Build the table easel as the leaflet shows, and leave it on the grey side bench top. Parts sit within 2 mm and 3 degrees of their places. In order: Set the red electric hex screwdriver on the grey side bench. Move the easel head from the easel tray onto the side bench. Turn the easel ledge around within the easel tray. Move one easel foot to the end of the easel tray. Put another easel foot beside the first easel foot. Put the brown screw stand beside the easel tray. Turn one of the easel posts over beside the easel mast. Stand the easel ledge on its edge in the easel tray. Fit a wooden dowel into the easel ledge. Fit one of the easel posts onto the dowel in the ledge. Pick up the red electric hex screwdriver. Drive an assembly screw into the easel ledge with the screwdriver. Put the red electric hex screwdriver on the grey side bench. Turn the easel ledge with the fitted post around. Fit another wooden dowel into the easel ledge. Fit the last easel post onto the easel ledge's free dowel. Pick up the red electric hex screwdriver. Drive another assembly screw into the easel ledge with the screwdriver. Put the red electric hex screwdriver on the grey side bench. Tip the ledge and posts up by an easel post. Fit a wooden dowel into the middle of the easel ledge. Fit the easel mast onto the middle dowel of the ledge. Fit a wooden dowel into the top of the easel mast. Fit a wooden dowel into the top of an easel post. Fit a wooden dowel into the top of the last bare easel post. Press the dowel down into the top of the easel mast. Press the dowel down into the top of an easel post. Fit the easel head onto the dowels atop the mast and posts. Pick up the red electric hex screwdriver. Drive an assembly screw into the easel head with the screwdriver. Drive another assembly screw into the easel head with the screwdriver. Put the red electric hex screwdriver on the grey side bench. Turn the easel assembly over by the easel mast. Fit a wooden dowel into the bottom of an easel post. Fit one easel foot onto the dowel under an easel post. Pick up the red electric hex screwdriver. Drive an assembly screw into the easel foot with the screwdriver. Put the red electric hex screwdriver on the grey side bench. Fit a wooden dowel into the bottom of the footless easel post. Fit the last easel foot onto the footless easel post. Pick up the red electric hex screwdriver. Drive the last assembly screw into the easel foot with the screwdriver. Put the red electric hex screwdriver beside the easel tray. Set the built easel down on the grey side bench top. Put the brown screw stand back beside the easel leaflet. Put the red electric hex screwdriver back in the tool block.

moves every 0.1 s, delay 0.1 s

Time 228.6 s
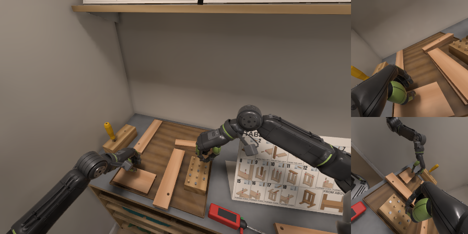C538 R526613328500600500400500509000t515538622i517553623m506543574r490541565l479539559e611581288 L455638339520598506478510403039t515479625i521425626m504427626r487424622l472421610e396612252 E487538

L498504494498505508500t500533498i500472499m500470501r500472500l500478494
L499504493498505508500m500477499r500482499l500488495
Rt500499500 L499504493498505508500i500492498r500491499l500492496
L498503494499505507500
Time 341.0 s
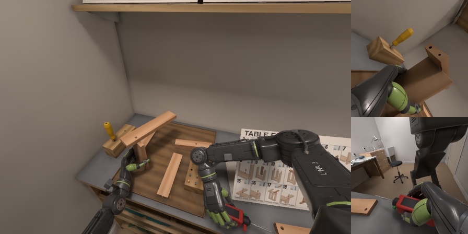C538 R547639294564572473467493406036t516522624i522573625m504572625r487571621l472570609e586575311 L460637356574490566566501425082t515501624i521397625m504411626r488407622l472398604e421631235 E487538

R496473505507501514500t503540484r501494499l501499500
R496476506508501516500
R496478506508501516500e522483489
R496478506508502516500e521482488
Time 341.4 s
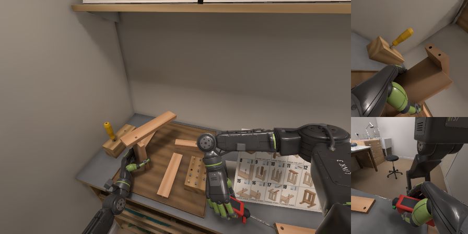C538 R545628297547586481467497406036t516522624i522573625m504572625r487571622l473570609e596568307 L459637356574490566566501425082t515501624i521397625m504411626r488407622l472398604e421631235 E487538

R496478506508502516500
R496479507509501516500
R496479506509501516500
R497479506508501516500
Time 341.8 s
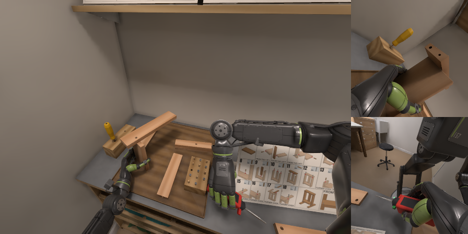C538 R543621301524597492465501406036t516522624i522573625m504572625r487571622l473570609e605562300 L459638356574490566566501425082t515501624i521397625m504411626r488407622l472398604e421631235 E487538

R497479506508501516500
R496480506509501516500
R495480507509502516500
R494481508508502516500
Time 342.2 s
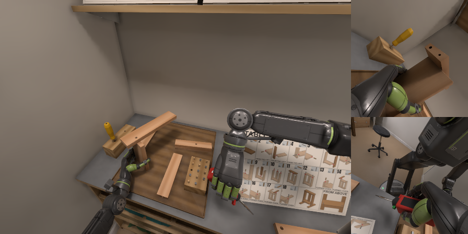C538 R541613304499600505463504407036t516522624i522573625m504572625r488571622l473570609e613560291 L459638356575490566566501425082t515501624i521397625m504411626r488407622l472399604e420631235 E487538

R494483509508501516500
R493486510508501516500
R490488512508501516500
R489489513509501516500
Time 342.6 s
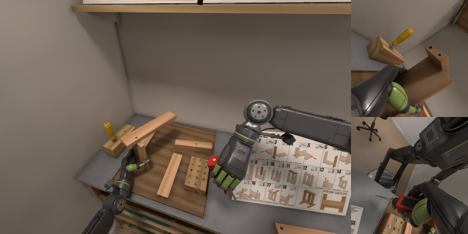C538 R537606310475595517460506409036t516522624i522573625m504572625r488571622l473570609e618559285 L459638356575490566566501425082t515501624i521397625m504411626r488407622l472399604e420631235 E487538

R487491515509501515500t501540484m501488497r500493498l499498500
R486493517509502515500
R485496518508502515500
R485498519508501514500
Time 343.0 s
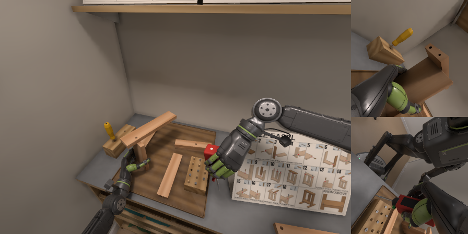C538 R530603318455584529456508411036t516522624i522573625m504572625r487570622l472569609e619560282 L459638356574490566566501425082t515501624i521397625m504411626r488407622l472399604e420631235 E487538

R486499516507500512500
R488500512505501509500l501498500
R491499507503501506500
R495498504502500504500 Lt499445491r502509500l500510504
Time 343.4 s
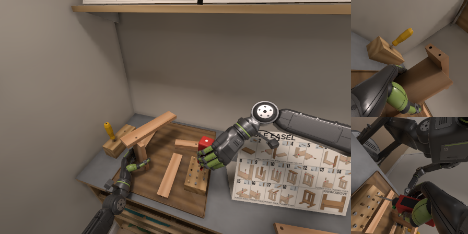C538 R524603325442573537454508412036t516522624i522573625m504572625r487570622l473569609e618562283 L459638356574490566566501425082t515501624i521397625m504411626r488407622l472399604e420631235 E487538

R498498501
hold
R499498498501500500500
hold
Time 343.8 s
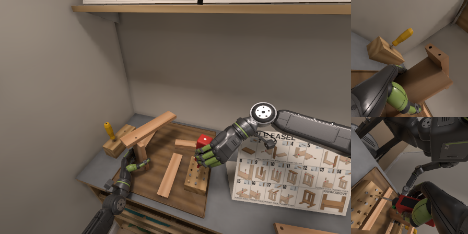C538 R523603326440571537454508412036t516522624i522573625m504572625r487570622l473569609e618562283 L459638356574490566566501425082t515501624i521397625m504411626r488407622l473399604e420631235 E487538

hold
hold
R495501501
R490503504
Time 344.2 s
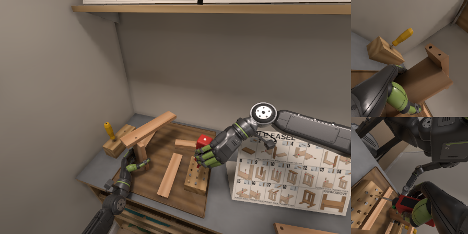C538 R523603326440571538454508412036t516522624i522573625m504572625r487570621l473569609e618563284 L459638356574490566566501425082t515501624i521397625m504411626r488407622l473398604e420631235 E487538

R487504505t500540484r501494498e494499511
R487503504501500500500e492501511
R489502504e494501509
R491502503501501500500e495500507
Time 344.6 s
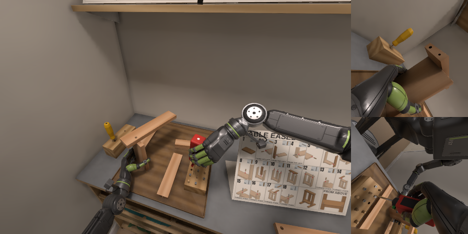C538 R518605329440571538454509412036t516522624i522573625m504572625r488570621l473569609e615563289 L459638356574490566566501425082t516501624i521397625m504411626r488407622l473399604e421631235 E487538

R493501502e496502505
R495499500
hold
hold
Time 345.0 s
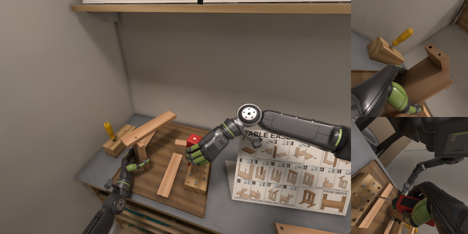C538 R516606330441570539453509412036t516522624i522573625m504572625r488570621l473569609e614563290 L459638356574490566566501425082t516501624i521397625m504411626r488407622l473399604e421631235 E487538

hold
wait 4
R498498498
hold
Rt499540484
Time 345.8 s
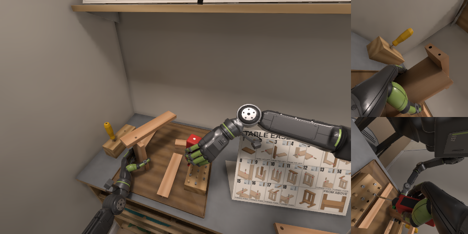C538 R515606330441570539453509412036t516522624i522573625m504572625r488570621l473569609e613563290 L459638356574490566566501425082t516501624i521397625m504411626r488407622l473399604e421631235 E487538

hold
hold
R501499499
R501500499500499500500
R501501499
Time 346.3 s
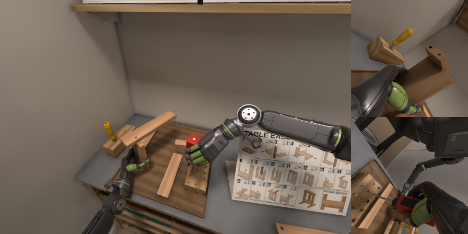C538 R516606330440570539453509412036t516522624i522573625m504572625r488570621l473569609e614563290 L459638356574490566566501425082t516501624i521397625m504411626r488407622l473399604e421631235 E487538

R500501499
R499501499
R499501499
R499501499
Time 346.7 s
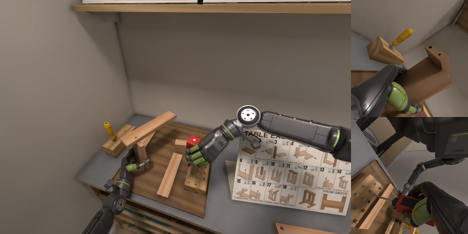C538 R516608330440570539454509412036t516522624i522573625m504572625r488570621l473569609e613564290 L459638356574490566566501425082t516501624i521397625m504411626r488407622l473399604e421631235 E487538

R500501498
hold
hold
hold
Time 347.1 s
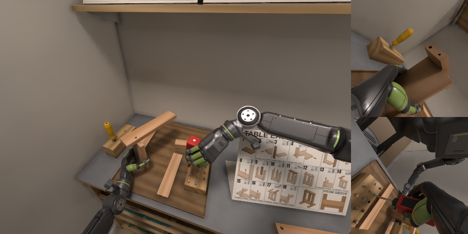C538 R516608330440570539454509412036t515522624i522573625m504572625r488571621l473569609e614564290 L459638356574490566566501425082t516501624i521397625m504411626r488407622l473399604e421631235 E487538

R499495499
R499491499
R499487500500501500500
R499486499
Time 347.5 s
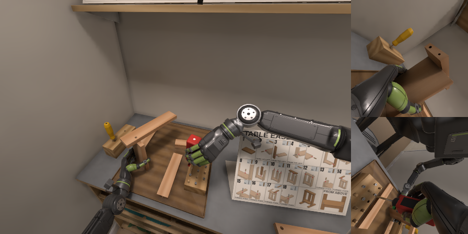C538 R516605330441571539453509412036t515522624i522573625m504572625r488571621l473569609e613563290 L459638356574490566566501425082t516501624i521397625m504411626r488407622l473399604e421631235 E487538

R499484499
R499483499
R499483499
R499483498
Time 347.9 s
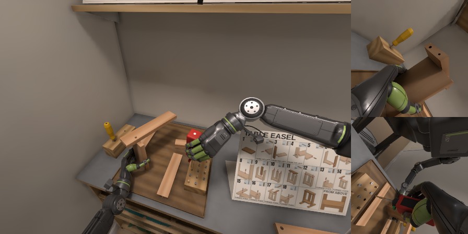C538 R516599330441571539453509412036t515522624i522573625m504572625r488571621l473569609e614562290 L459638356574490566566501425082t516501624i521397625m504411626r488407622l473399604e421631235 E487538

R499486498
R499491498
R499495499
hold
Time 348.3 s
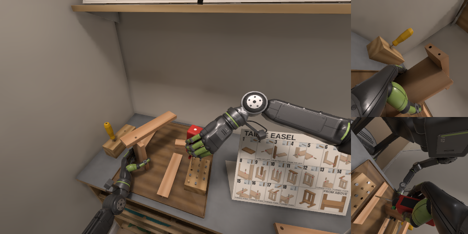C538 R516595330441571539453509412036t515522624i522573625m504572625r488571621l473569609e613561291 L459638356574490566566501425082t516501624i521397625m504411626r488407622l473399604e421631235 E487538

hold
hold
R503504495
R507509492499500500500
R510512491
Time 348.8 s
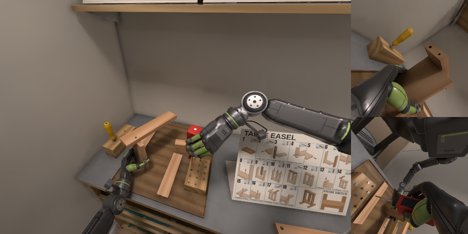C538 R517597329441571539453509412036t515522624i522573625m504572625r488571621l473569609e615561289 L459638356574490566566501425082t516501624i521397625m504411626r488407622l473399604e421631235 E487538

R510513491500499500500
R508511492
R506507493
R503504495
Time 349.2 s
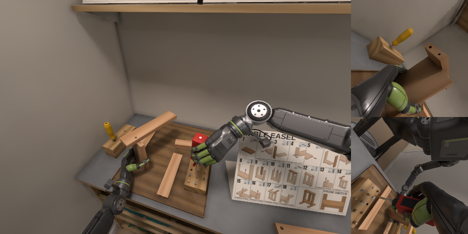C538 R521603326440571538454508412036t515522624i522573625m504572625r488571621l473569609e617562285 L459638356574490566566501425082t516501624i521397625m504411626r488407622l473399604e420631235 E487538

R502502497t501540484i498477494m501488496
hold
hold
hold
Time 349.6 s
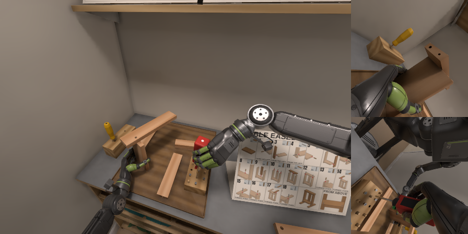C538 R522604325440571538454508412036t515522624i520573625m505572625r488571621l473569609e618563284 L459638356574490566566501425082t516501624i521397625m504411626r488407622l473399604e420631235 E487538

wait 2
R494500502
R489503506
R487504507500500499500e490501514
R488502506e490500513
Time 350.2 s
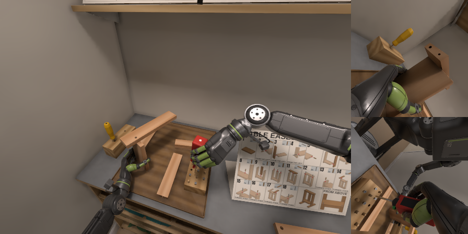C538 R519605327440571538454508412036t515522624i520573626m505572625r488571621l473569609e615563288 L459638356574490566566501425082t516501624i521397625m504411626r488407622l473399604e420631235 E487538

R491500505500501500500e493500509
R494500502
hold
hold
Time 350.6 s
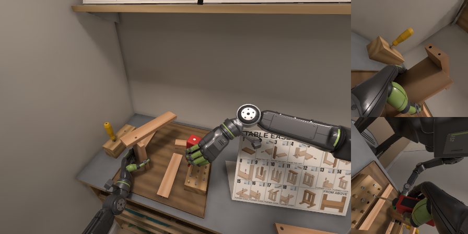C538 R515607329441571538453508412036t515522624i520573626m505572625r488571621l473569609e613564291 L459638356574490566566501425082t516501624i521397625m504411626r488407622l473399604e421631235 E487538

hold
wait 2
R500500499
R501501500500499499500
hold
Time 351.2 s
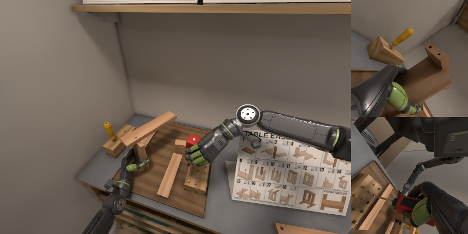C538 R516607330441572537454508412036t515522624i520573626m505572625r488571621l473569609e613564291 L459638356574490566566501425082t516501624i521397625m504411626r488407622l473399604e420631235 E487538

R499500499
R499501498 Lt497445491i500521504m501512499r500509500l498509504
R499501498
R500501498
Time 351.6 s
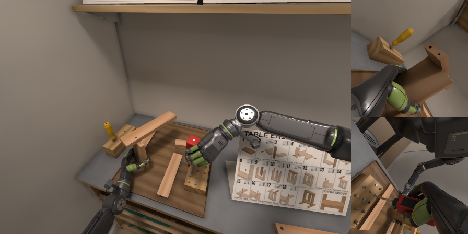C538 R516608330441572537454508412036t515522624i520573625m505572625r488571621l473569609e613564291 L459638356574490566566501425082t515501624i521397625m504411626r488407622l472399604e421631235 E487538

hold
R500501499
hold
R499501499 Ll500510504
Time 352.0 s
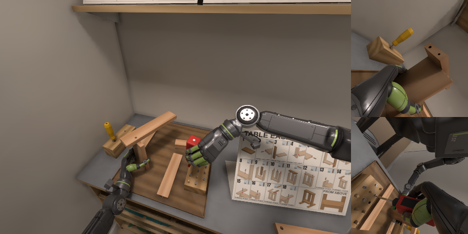C538 R516608330441572537454508412036t515522624i520573625m505572625r488571621l473569609e613564291 L459638356574490566566501425082t515501624i521397625m504411626r488407622l472399604e421631236 E487538

hold
hold
R499496499
R499492499
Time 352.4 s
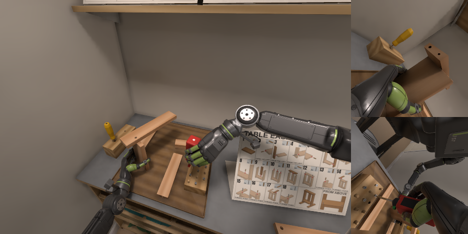C538 R516608330441572537454508412036t515522624i520573626m505572625r488571621l473569609e613564291 L459638356574490566566501425082t516501624i521397625m505411626r488407622l472399604e421631236 E487538

R499488499501501500500
R499486499
R499484499
R499483499
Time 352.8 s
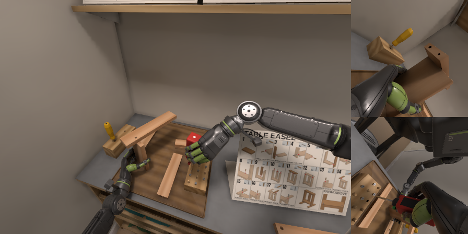C538 R516603330442572538453509412036t515522624i520573626m505572625r488571621l473569609e613563291 L459638356574490566566501425082t515501624i521397625m505411626r488407622l472399604e421631235 E487538

R499482499
R499483499t502540484i500477494m500488496r500495499
R499487498
R499491498
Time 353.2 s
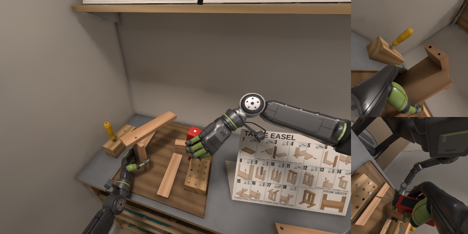C538 R516597330442572538453509412036t516522624i521573626m505572625r487571621l473569609e613561291 L459638356574490566566501425082t516501624i521397625m505411626r488407622l472399604e421631235 E487538

R499495499
R499497499
hold
hold
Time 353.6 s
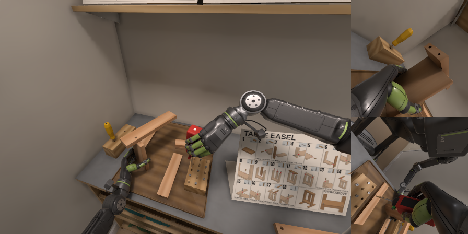C538 R516596330442572538453509412036t516522624i521573626m505572625r487571621l473569609e613561291 L459638356574490566566501425082t516501624i521397625m505411626r488407622l472399604e421631235 E487538

hold
hold
R503504495
R507509492
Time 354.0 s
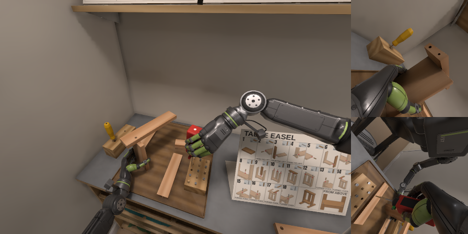C538 R516597329442572538453509412036t516522624i521573626m505572625r487571621l473569609e614561291 L459638356574490566566501425082t516501624i521397625m505411626r488407622l472399604e421631235 E487538

R509512491
R510513491
R508511492
R505508493
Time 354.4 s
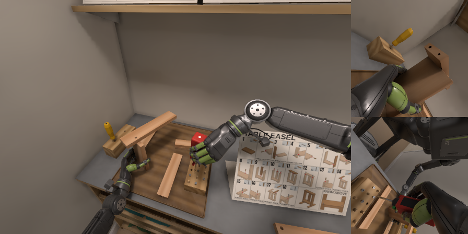C538 R520603326442572538453509412036t516522624i521573626m505572625r487571621l473569609e617562286 L459638356574490566566501425082t515501624i521397625m505411626r488407622l472399604e420631235 E487538

R503504495499500499500 Lt497444491m499512498r501509500l500511505
R502502497
R501500498500500500500
Ll500509504
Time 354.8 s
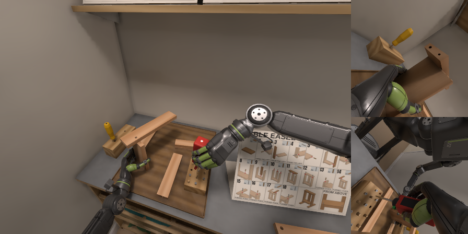C538 R521605325442572538453508412036t516522624i521573626m505572625r487571621l473569609e617563285 L459638356575490566566501425082t515501624i521397625m503412626r488407622l473399604e420631235 E487538

hold
Rt500540484
hold
hold
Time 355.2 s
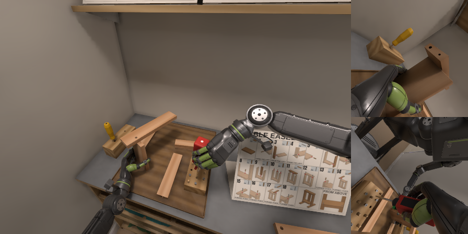C538 R521605325442572538453508412036t516522624i521573626m505572625r487571621l473569609e617563285 L459638356575489566566501425082t515501624i521396625m503412626r488407622l473399604e420631235 E487538

hold
hold
hold
hold
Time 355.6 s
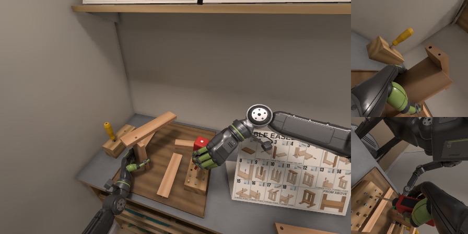C538 R521605325442572538453508412036t516522624i521573626m505572625r487571621l473569609e617563285 L459638356575489566566501425082t515501624i521396625m503412626r488407622l473399604e420631235 E487538

hold
hold
hold
Ll499509504
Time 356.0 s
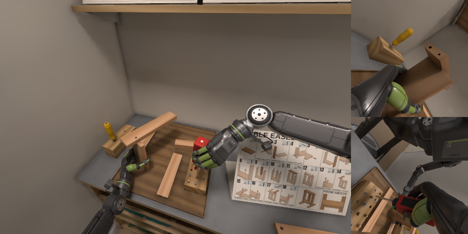C538 R521605325442572538453508412036t516522624i521573626m505572625r487571621l473569609e617563285 L459638356574489566566501425082t515501624i521396625m503412626r488407622l473399604e420631235 E487538

hold
hold
hold
hold
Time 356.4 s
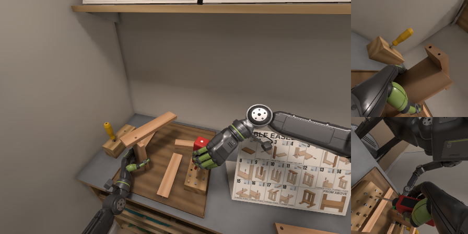C538 R521605325442572538453508412036t516522624i521573626m505572625r487571621l473569609e617563285 L459638356574490566566501425082t515501624i521396625m503412626r488407622l472399604e420631235 E487538

hold
hold
hold
hold
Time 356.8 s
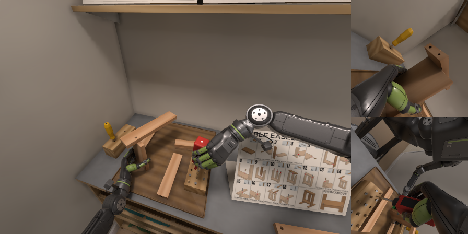C538 R521605325442572538453508412036t516522624i521573626m505572625r487571621l473569609e617563285 L459638356574490566566501425082t515501624i521396625m503412626r488407622l472399604e420631235 E487538

R494500502
R489502506e493500511
R488503508500500501500e492499512
R489501507e492503510
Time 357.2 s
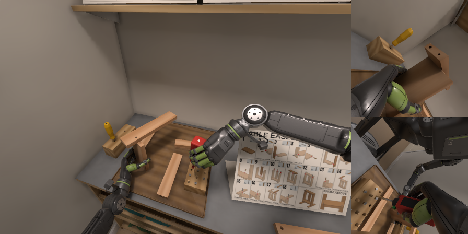C538 R518606328441572537453508412036t516522624i521573626m505572625r487571621l473569609e615562289 L459637356574490566566501425082t515501624i521397625m503412626r488407622l472399604e420631235 E487538

R492500504e494504507
R495500502e496501505
hold
hold
